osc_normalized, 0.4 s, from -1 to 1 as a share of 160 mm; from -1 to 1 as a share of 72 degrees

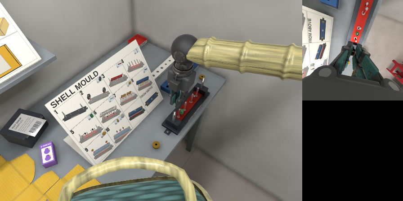R 607 2 151, 0 0 -100, -44 -90 0, 11. Camera 83 -4 778, 62 13 -78, 20 -98 0

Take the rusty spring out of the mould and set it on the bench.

[-0.580, 0.319, 0.004, 0.000, 0.000, 0.000, 0.84]
